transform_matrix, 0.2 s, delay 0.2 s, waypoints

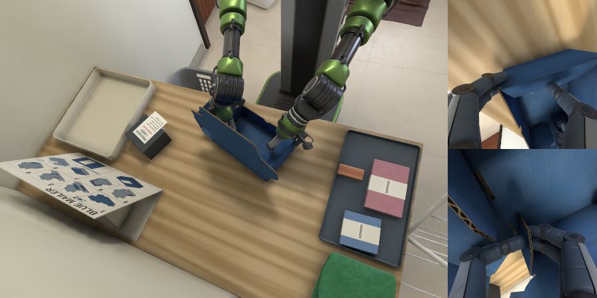R 539 -100 30, 38 11 -92, 47 83 30, 0, tips 0 -3 122, 12 10 131, -12 10 130. L 518 118 67, 10 -9 -99, 79 -60 13, 69, tips 0 49 145, 12 -32 145, -12 -41 146. Base. Camera 856 230 884, -28 -33 -90, -43 88 -19
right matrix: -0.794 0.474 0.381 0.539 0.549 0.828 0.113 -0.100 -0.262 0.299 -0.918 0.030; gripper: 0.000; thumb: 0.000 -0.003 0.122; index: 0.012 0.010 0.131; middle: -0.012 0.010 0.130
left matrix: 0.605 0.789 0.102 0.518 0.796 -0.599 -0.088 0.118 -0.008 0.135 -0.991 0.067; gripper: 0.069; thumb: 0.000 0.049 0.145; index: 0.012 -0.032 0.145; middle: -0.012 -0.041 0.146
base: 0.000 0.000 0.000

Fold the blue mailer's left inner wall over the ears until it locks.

right matrix: -0.802 0.472 0.367 0.536 0.543 0.832 0.116 -0.098 -0.250 0.292 -0.923 0.017; thumb: 0.000 0.010 0.116; index: 0.012 -0.009 0.120; middle: -0.012 -0.008 0.119
left matrix: 0.620 0.785 0.003 0.521 0.785 -0.620 -0.003 0.116 0.000 0.004 -1.000 0.055; gripper: 0.053; thumb: 0.000 0.047 0.146; index: 0.012 -0.026 0.145; middle: -0.012 -0.036 0.146
